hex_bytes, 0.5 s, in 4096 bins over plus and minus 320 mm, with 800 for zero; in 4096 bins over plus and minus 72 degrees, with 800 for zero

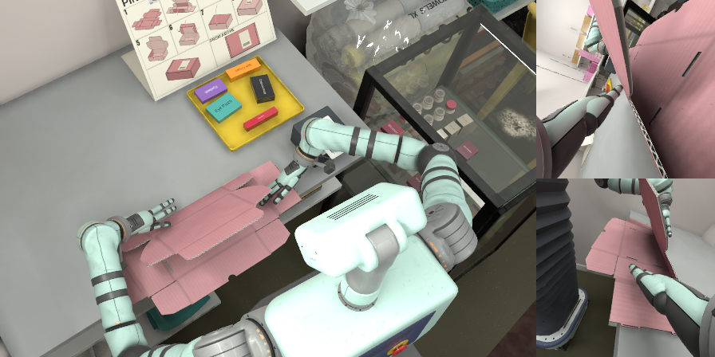R 167 1486 766, 23 92 -33, -96 15 -25, 27, tips 46 87 62, 22 121 81, 7 134 79. L -204 1466 670, -4 94 35, -79 18 -58, 24, tips 48 -87 62, 23 -120 82, 3 -127 88. Base. Camera 2340, 6 87 48, 100 -7 0

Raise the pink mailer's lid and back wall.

802800800800800800DB28008008008008008007F57D981188582F85584576086BADB7ED7FB806800800800800800800800800800
